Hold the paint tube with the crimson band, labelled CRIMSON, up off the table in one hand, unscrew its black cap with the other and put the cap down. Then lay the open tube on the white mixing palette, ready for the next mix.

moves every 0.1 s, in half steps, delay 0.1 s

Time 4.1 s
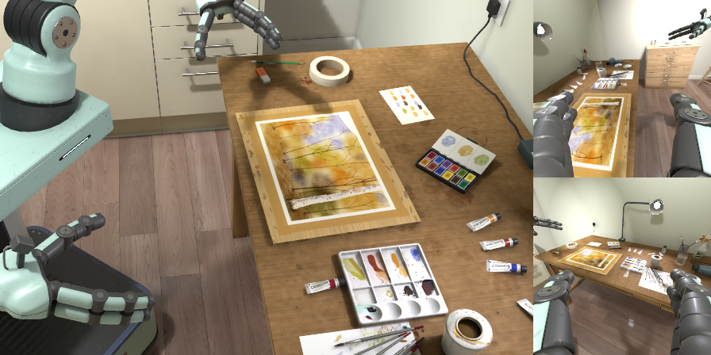C546 R453691392581531550553501415152t500408677i515590678m485590678e351596379 L494702556535528411407502464152t500592677i515409678m485409678e432605592

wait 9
L501500498
R504502502503502503500t500504500i500497500m500497500 L505502493501500503500t500496500i500504500m500504500
R510504502510502507500t500507500i500493500m500493500 L514504487502502505500t500493500i500508500m500508500
R517508505519506512500t500510500i500490500m500490500 L529508473505502509500t500490500i500510500m500510500
R527512507528510521500t500510500i500489500m500489500 L542514457507504514500t500489500i500510500m500510500
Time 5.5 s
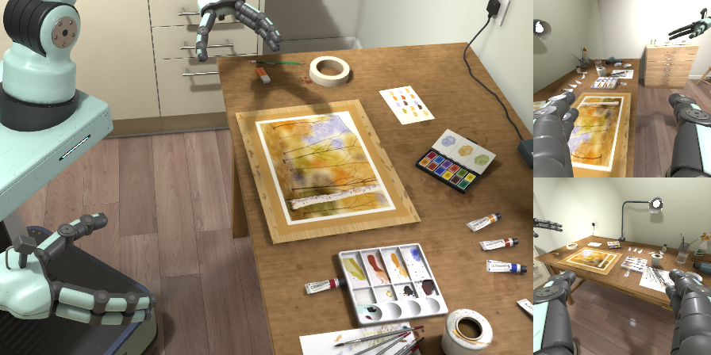C546 R454692393580531551551507414149t500414677i515585679m485585679e353597378 L496702554534530411407500464148t500587677i515415678m485415678e434605591

R537514510537512529500t500509500i500490500m500490500 L556518441509504519500t500490500i500510500m500510500
R543518512544514534500t500508500i500489500m500489500 L568520433510504522500t500492500i500511500m500511500
R546520514545516537500t500506499i500490499m500490499 L573522427514504523500t500494500i500511500m500511500
R548522514547518538500t500506499i500490499m500490499 L571522426515504522500t500495500i500511500m500511500
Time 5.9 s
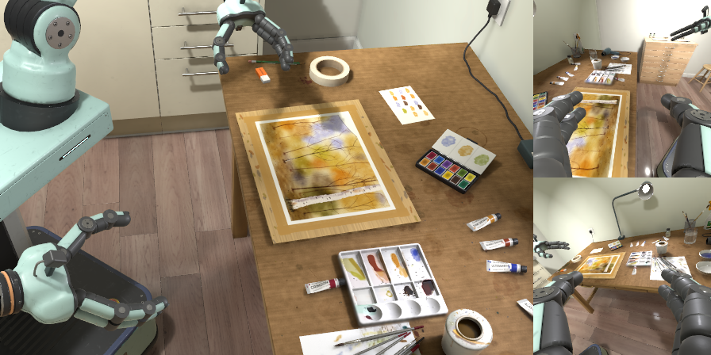C546 R462695395578534553538541417124t500425677i515572679m485572679e362599378 L508707542526540412406489468124t500575677i515428678m485428678e442607586

R548520514549520538500t500506500i500490500m500490500 L568522427515502522500t500494500i500511500m500511500
R548520514548520540500t500507500i500489500m500489500 L568524427517500521500t500493500i500511500m500511500
R548520514546520540500t500508500i500488500m500488500 L566524428517500521500t500492500i500511500m500511500
R548522514546520540500t500509500i500488500m500488500 L563524429517498521500t500492500i500511500m500511500
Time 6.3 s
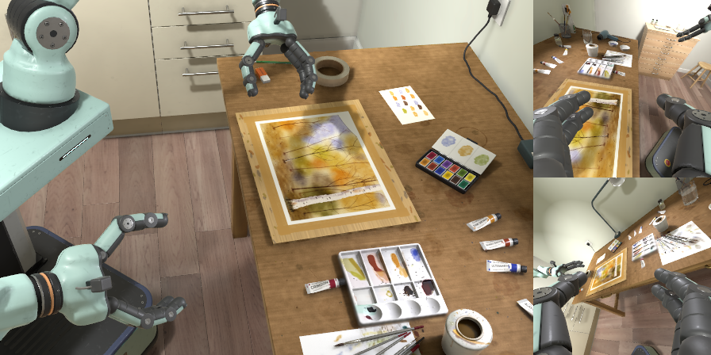C546 R473700398575537555511575435104t500432677i515559678m485559678e372603380 L522712526516553417408478468103t500568677i515441678m485441678e453610579

R548522514546520540500t500509500i500488500m500488500 L559524430518496519500t500491499i500512498m500512498
R546520514545520541500t500509500i500488500m500488500 L557522429518494519500t500491499i500512493m500512493
R546520514545522541500t500509500i500488500m500488500 L554522430517492516500t500491499i500512488m500512488
R548520514543522541500t500509500i500488500m500488500 L549524432517492516500t500491500i500511485m500511485
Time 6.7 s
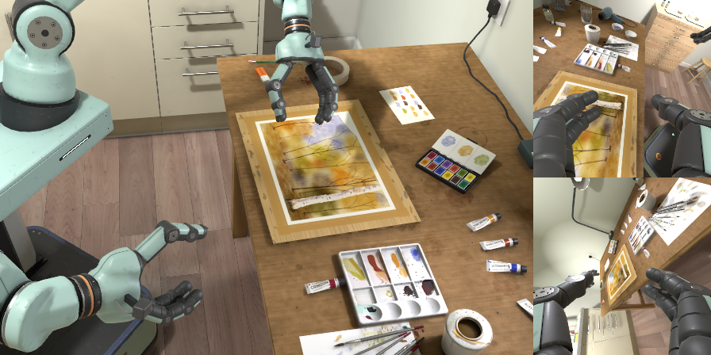C546 R483704401571540558478591464080t500443677i515545678m485545678e383607382 L535718511509564424413468463078t500557676i515456674m485456674e464614568

R548522514543522542500t500509500i500488500m500488500 L545524432519490517500t500490498i500510488m500510488
R548520514543524542500t500510500i500488500m500488500 L542524433519488517500t500489493i500509493m500509493
R548520514543524542500t500511500i500488500m500488500 L539524434518486514500t500489487i500503497m500503497
R548520514543524542500t500511500i500488500m500488500 L534524436518486514500t500489484i500503499m500503499
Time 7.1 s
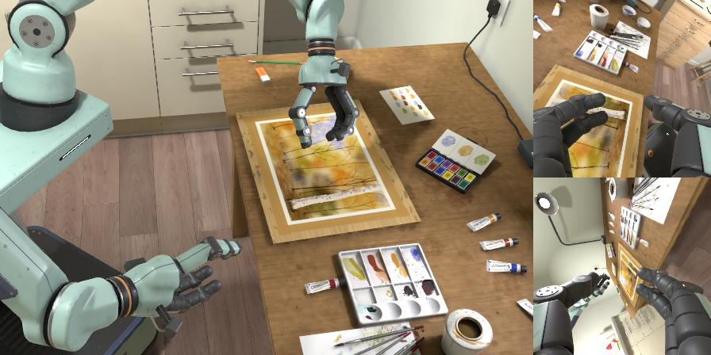C546 R493709405568543560447585499055t500454677i515531678m485531678e394612387 L544723497506574433420463452053t500544672i515469660m485469660e472618554

R548522514542524544500t500512500i500495500m500495500 L530524437520484513500t500490489
R548520514540526543500t500512500i500495500m500495500 L527524438519482512500t500493497
R546520514540526543500t500512500i500497500m500497500 L523522438519480512500t500499505i500505499m500505499
R548520514540526543500t500512500e550532537 L517524440519478512500t500504502i500501500m500501500
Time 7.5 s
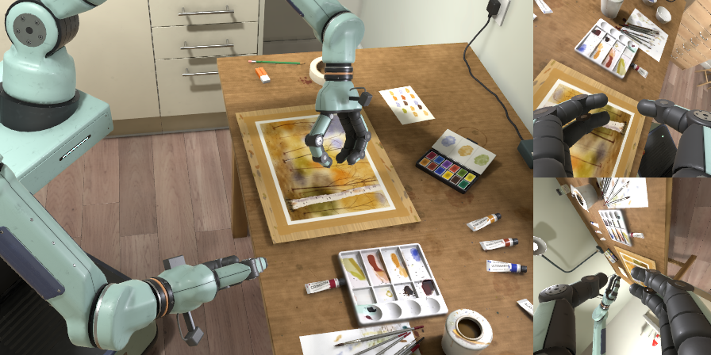C546 R503713408564545562427559533032t500468677i515523678m485523678e404619392 L551729484504583444430463439039t500533660i515470660m485470660e477621537

R548522514539526545500t500505499i500495499m500495499 L514524438519478511500t500500497
R548522514537526544500t500501500i500499500m500499500 L510526441519476511500t500498496
R546520514537526544500t500502500 L507524444519474511500t500496497
R545518513536526542500t500506499i500497499m500497499 L502524444518474510500t500497499
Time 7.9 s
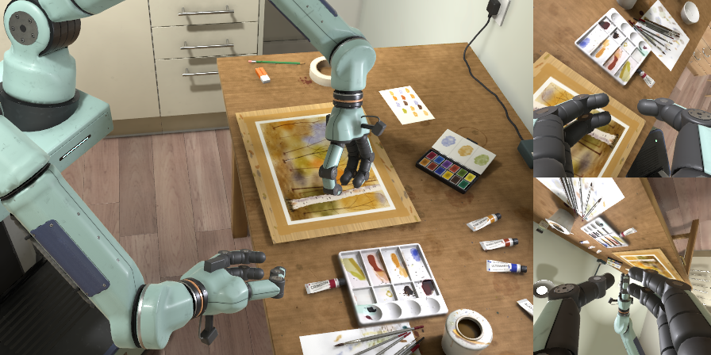C546 R513718411560548564422520559021t500475676i515519678m485519678e414627399 L553734472505590457445466423039t500533659i515472660m485472660e478624519

R540516513530524537500t500511496i500493497m500493497 L500524444518472510500
R533514510524520530500t500501500i500501500m500501500 L497526446519472511500
R521510507517514521500t500497501 L493526447520470509500
R512506503510508513500 L491526446518470508500
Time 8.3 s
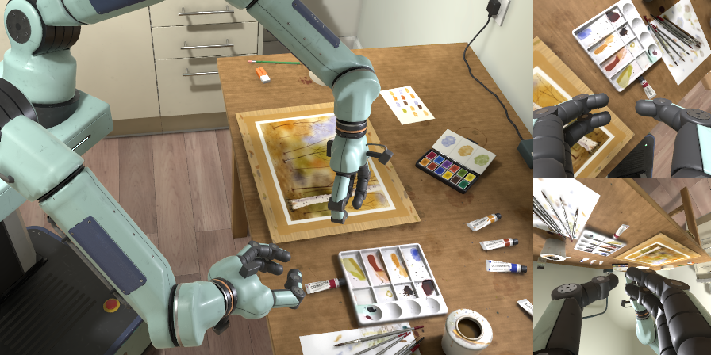C546 R521721413558550565431487571012t500482675i515517677m485517677e420634403 L553740461505595471465474410037t500531658i515472660m485472660e476629501

L486524446518468508500
L487524449518468508500
R500500500 L485526448517468507500
L485526450517466507500
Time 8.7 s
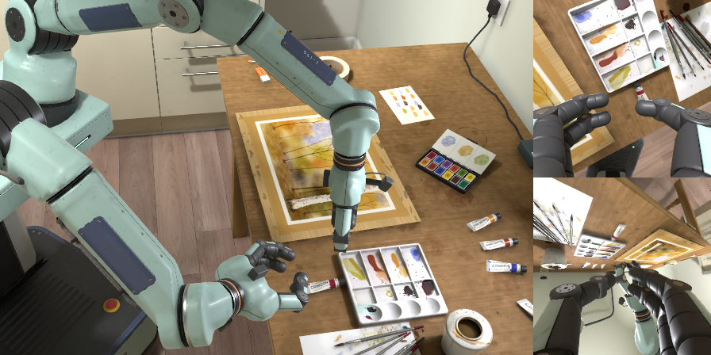C546 R522722414557550565433483572019t500478676i515520678m485520678e420634404 L551745450504599485488485402036t500531658i515472660m485472660e473638485

L485528454517468507500
L486528457517472505500
L488530467514478504500
L491532476507484503500
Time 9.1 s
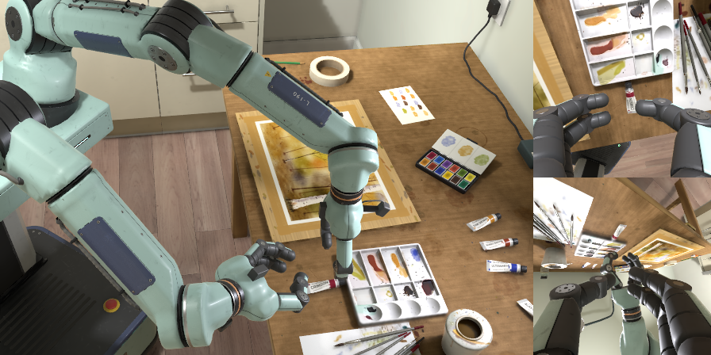C546 R522722413557550565433483572019t500478676i515520678m485520678e420634404 L547751440501600497511497401036t500531658i515472660m485472660e470650473

L495530487504490502500
L498524495
L500516500
L500510500
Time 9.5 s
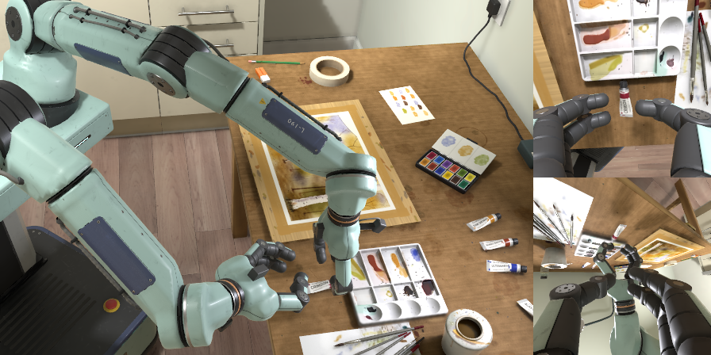C546 R522722413557550565433483572019t500478676i515520678m485520678e420634404 L546757438500600500517500401036t500531658i515472660m485472660e471655472

hold
hold
hold
L500500500
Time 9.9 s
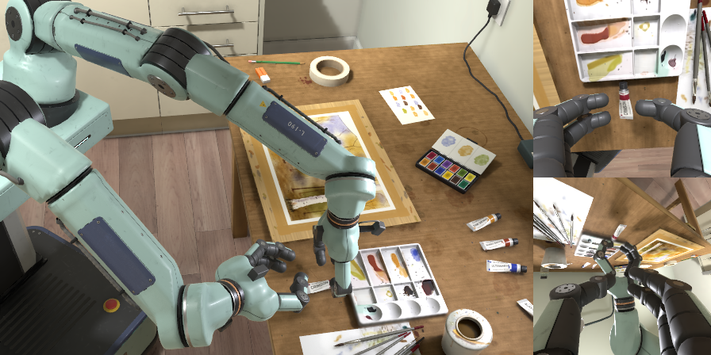C546 R522722413557550565433483572019t500478676i515520678m485520678e420634404 L546758438500600500517500401036t500531658i515472660m485472660e471656472

L500502500
L498506499500498500500
L497508497500496500500
L497510497
L500510496500498500500
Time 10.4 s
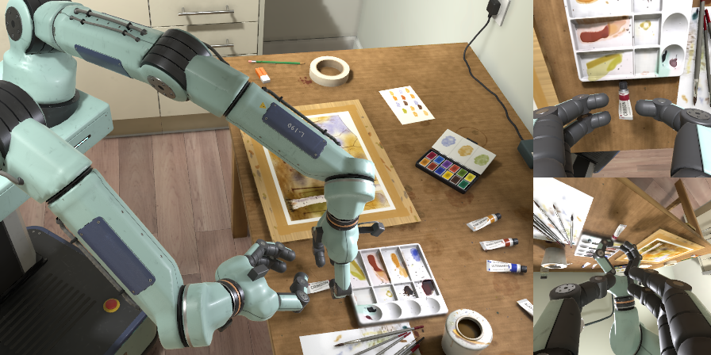C546 R522722413557550565433483572019t500478676i515520678m485520678e420634404 L546759438500600500518500402036t500531658i515472660m485472660e471657471

L499510497500498500500
L499510497500496500500
L497512497
L498512499
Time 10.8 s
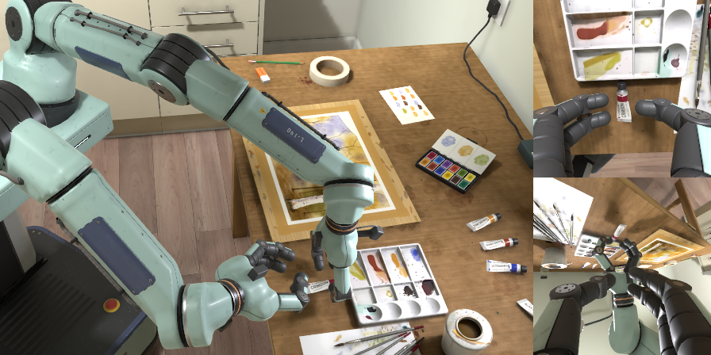C546 R522722413557550565433483572019t500478676i515520678m485520678e420634404 L546761437500600500521500402036t500531658i515472660m485472660e471659471

L498512499
L500512500
L500512500
L500510500
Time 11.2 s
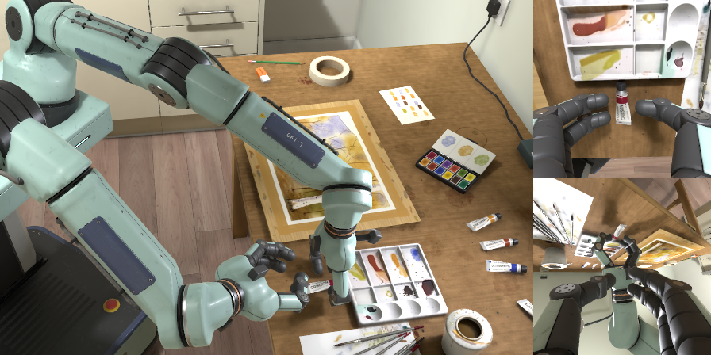C546 R522722413557550565433483572019t500478676i515520678m485520678e420634404 L546764437500600500521500402036t500531658i515472660m485472660e471661471

L500510500
L500510500
L500512500
L500512500
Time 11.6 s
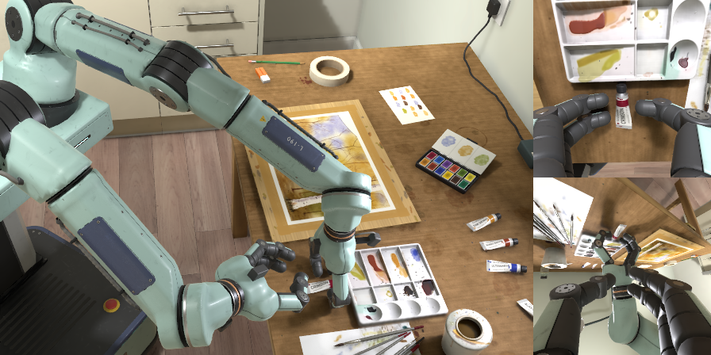C546 R522722413557550565433483572019t500478676i515520678m485520678e420634404 L546767437500600500521500402036t500531658i515472660m485472660e471662471

L500512500
L500510500
L500500500
hold
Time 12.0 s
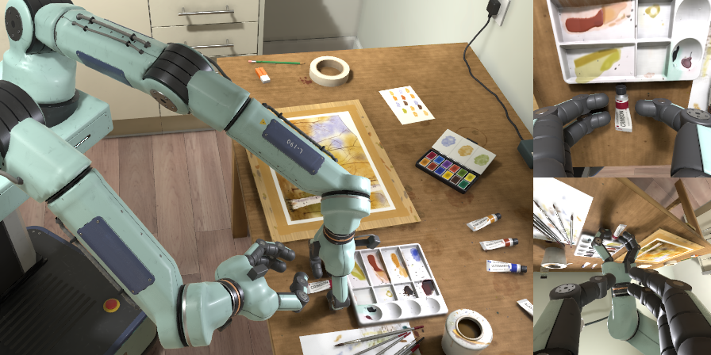C546 R522722414557550565433483572019t500478676i515520678m485520678e420634404 L546768437500600500520500402036t500531658i515471659m485471659e471663471

Lm500499501
hold
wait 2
Lt500497500i500503500m500503500
Lt500495500i500505500m500505500
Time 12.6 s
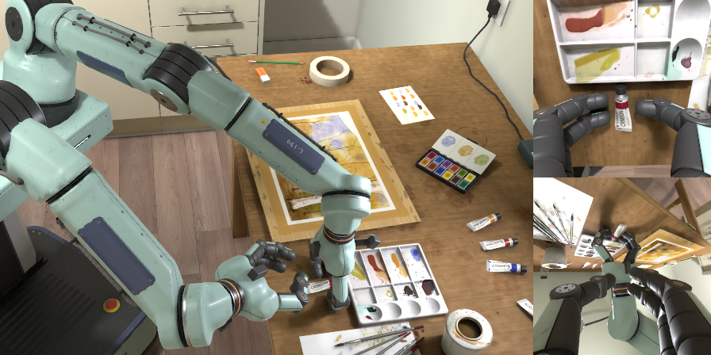C546 R522722413557550565433483572019t500478676i515520678m485520678e420634404 L546767437500600500521500402036t500530658i515472660m485471660e471663471

hold
L500502500t500496500i500504500m500504500
Li500504500m500504500
Lt500498500i500504500m500504500
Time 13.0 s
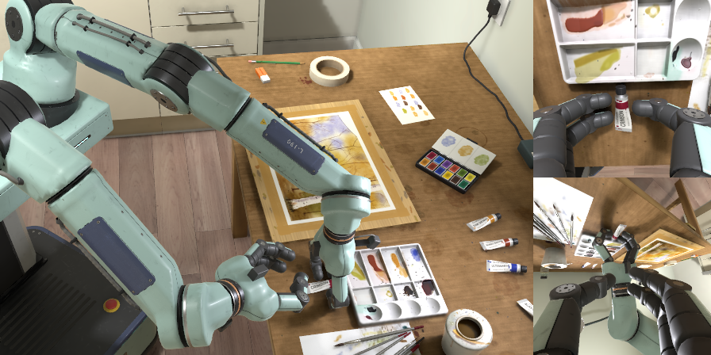C546 R522722413557550565433483572019t500478676i515520678m485520678e420634404 L546768437500600500521500402026t500525658i515477660m485477660e471663471

L500504500t500497500i500504500m500504500
Lt500497500i500504500m500504500
L500502500t500496501i500504501m500504501
Li500504501m500504501
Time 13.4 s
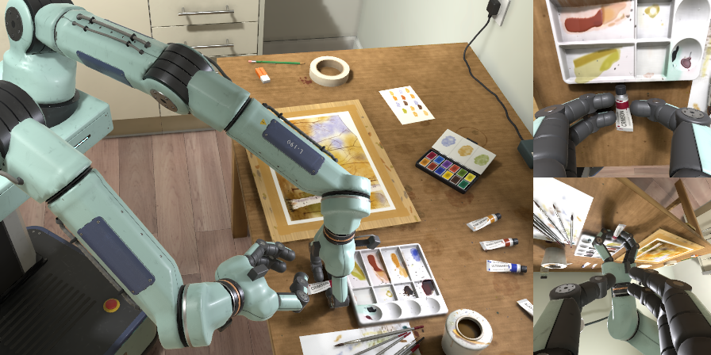C546 R522722413557550565433483572019t500478676i515520678m485520678e420634404 L546767437500600500521500402019t500523658i515481660m485481660e471663471

Lt500501500i500499500m500499500
Lt500499498i500501498m500501498
Lt500498498i500502498
L499502502i500502499
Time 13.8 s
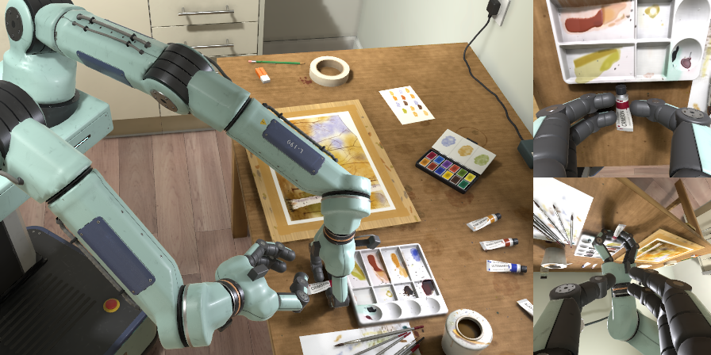C546 R522722414557550565433483572019t500478676i515520678m485520678e420634404 L546768437500600500521500402018t500522658i515482659m485481659e471663471

Lt500497500i500503500m500503500
Lt500497499
hold
Lt500497499m500503499
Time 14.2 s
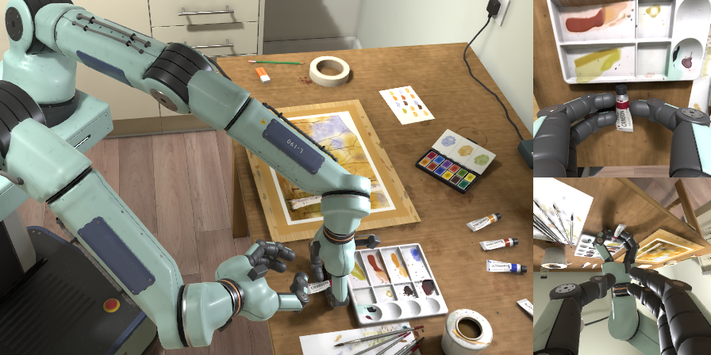C546 R522722413557550565433483572019t500478676i515520678m485520678e420634404 L546768437500600500521500402017t500522658i515482660m485482660e471663471

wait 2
L500500500
R502500501 L500498500
R503502503 L501490498
R504504506 L501480498
R504504506502502501500 L501468498498502499500
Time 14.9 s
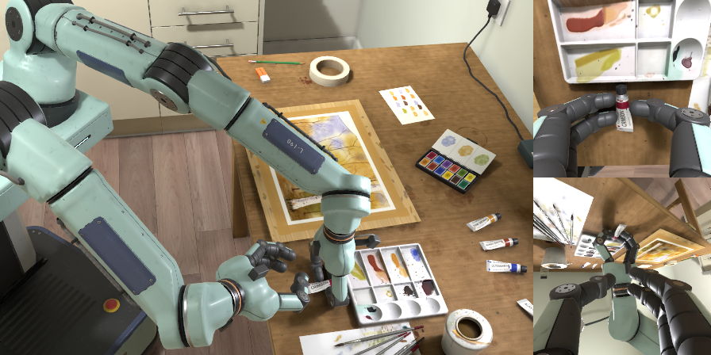C546 R523722414557550565433483572019t500478676i515520678m485520678e421635404 L546766437500600500521500402017t500522658i515482660m485482660e471661471

R506504507 L501462498498504499500
R505506509501500503500 L504458495497512497500
R505506509501500503500 L509462495494520493500
R506506507 L514468493490530489500
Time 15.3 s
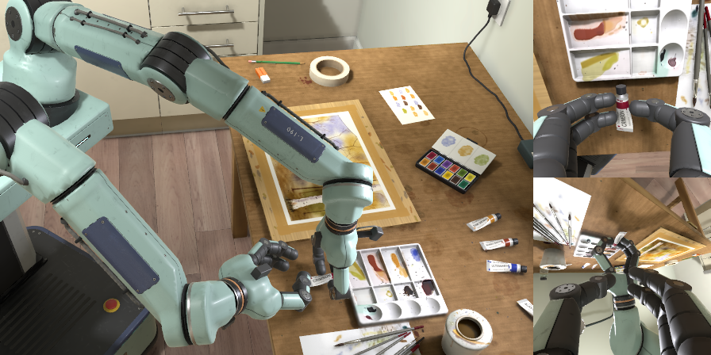C546 R524723415557550565433481572019t500478676i515520678m485520678e422636405 L547759436502600498514498401017t500522658i515482660m485482660e470654472

R506504507502502501500 L516474489487538486500t500496499i500503498m500503499
R508504508 L519480486486542481500
R506504507502502501500 L521484487487544479500
R506506507 L518486488488546477500
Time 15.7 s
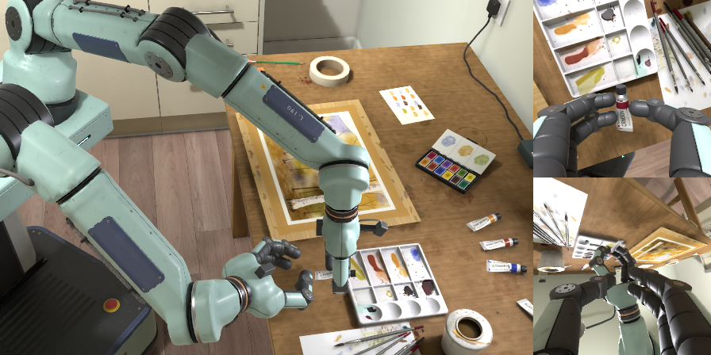C546 R525724417557550565434480573019t500478676i515520678m485520678e422637406 L550754433512598487486489402017t500521658i515482660m485482660e470645476

R505506509501502503500 L516486489488546477500
R505506509 L513484490489546476500
R506506507 L511484494490544472500
R506506507502502501500 L508486497491544470500
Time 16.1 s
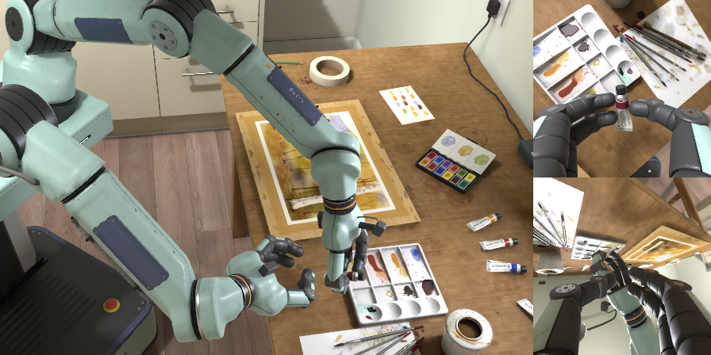C546 R526726419557550565435479573019t500478676i515520678m485520678e423638407 L554750431522594474452487413017t500521658i515482660m485482660e472637485

R508504508 L504488495493542471500
R508504508 L503488499494542469500
R506504507501500503500 L500486500496542468500
R506506507 L497486503497540466500
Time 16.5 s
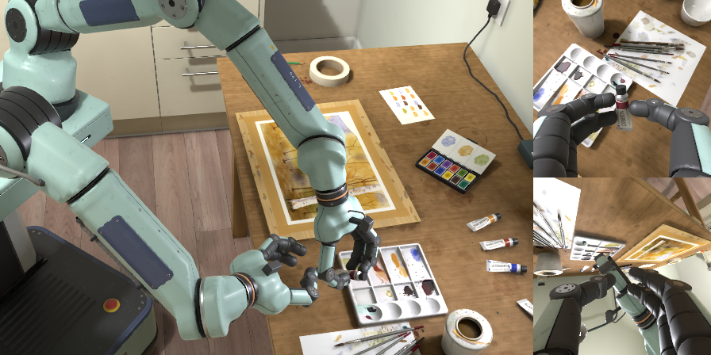C546 R528727420557550565436478574019t500478676i515520678m485520678e424640408 L555748430532586461425498434017t500521658i515482660m485482660e476632497

R506506507502502501500 L492486503497538466500
R506506507 L489488506498538464500
R505504509502502501500 L488486508499538462500
R507504509 L485486509500536461500
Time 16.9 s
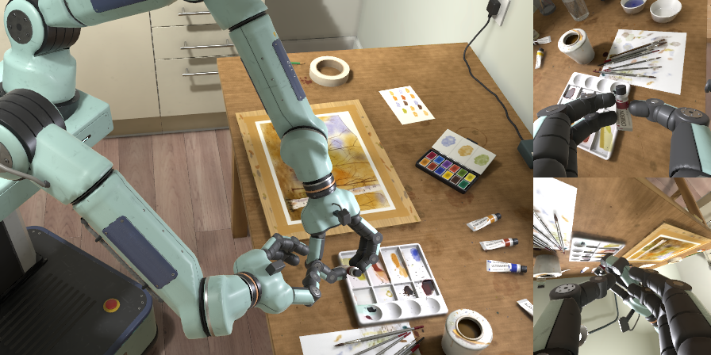C546 R529728422557550565437476574019t500478676i515520678m485520678e425641408 L554745430541577450412519457017t500521658i515482660m485482660e480630513

R508506508 L483488510500534459500
R506506507501502503500 L479488513500532459500
R504506506 L477488514503530458500
R505504509 L477488514503528458500
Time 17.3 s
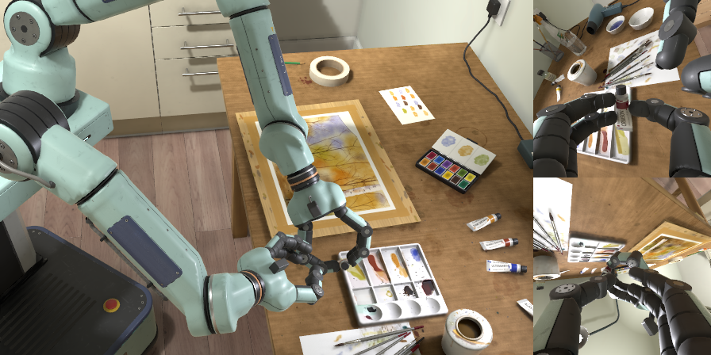C546 R531729423557550565438475574019t500478676i515520678m485520678e426642409 L550741433549564440414546479017t500521658i515482660m485482660e483631525

R506506507 L476488511505526459500
R506506507502500501500 L479490513505522463500
R505504504 L483492510503518468500
L488496508502512479500
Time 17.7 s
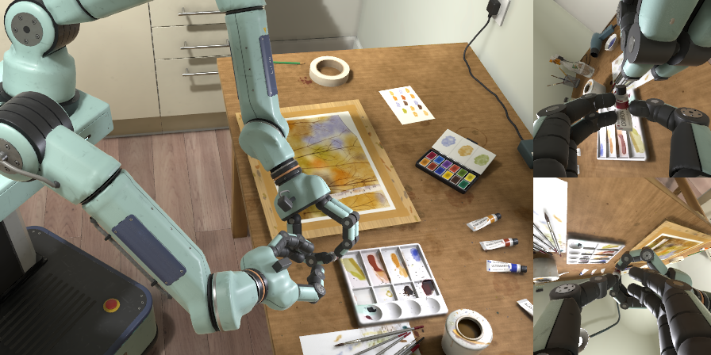C546 R532731425557550565438474574019t500478676i515520678m485520678e427644410 L546739435554551433429570496017t500521658i515482660m485482660e483632529

R502500501500502500500 L494498504500508489500
L497498503500504496500
hold
L500500500
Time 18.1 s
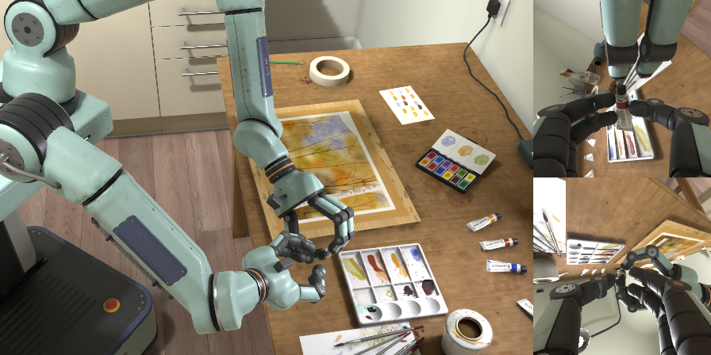C546 R532731425557550565439474575019t500478676i515520678m485520678e427644410 L544738436555547431434575500017t500521658i515482660m485482660e484633530

hold
hold
R501500503499500502500
R504502506
R509504510497500501500
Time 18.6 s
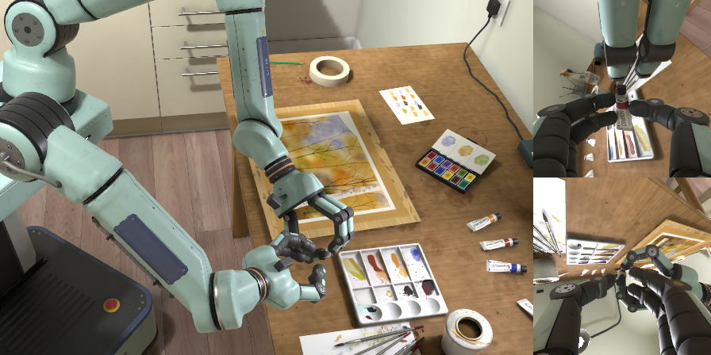C546 R533731426557551565439473575019t500478676i515520678m485520678e427644411 L544738436555547431434575499017t500521658i515482660m485482660e484633530

R510508513497500501500
R512508514
R512510514499500502500
R510508511
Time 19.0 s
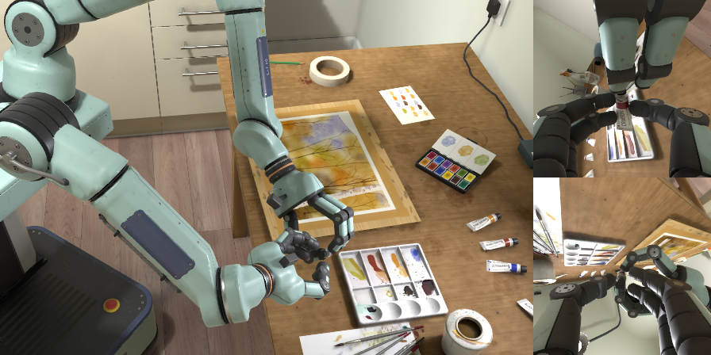C546 R535733428556552564439474575019t500478676i515520678m485520678e428646413 L544738436555547431434575499017t500521658i515482660m485482660e484633530

R509508510
R506504507
R502504505
R501500503
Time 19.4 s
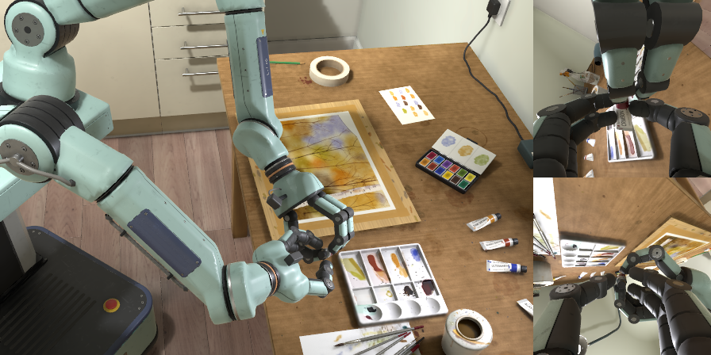C546 R536734430556552564439474575019t500478676i515520678m485520678e429648414 L544738436555547431434575499017t500521658i515482660m485482660e484633530

hold
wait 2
Rt500508500m500491499
hold
Rm500491499
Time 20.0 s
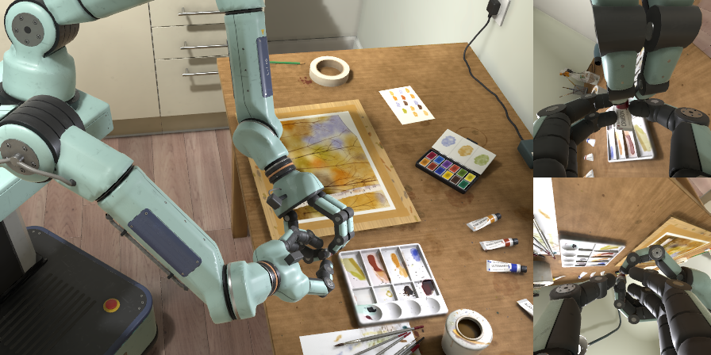C546 R536734430556552564439474575014t500481676i515520678m485517677e429648414 L544738436555547431434575499017t500521658i515482660m485482660e484633530

Rt500504500m500492499
Rt500505500m500491499
Rt500507499m500491498
Rt500509498m500489497
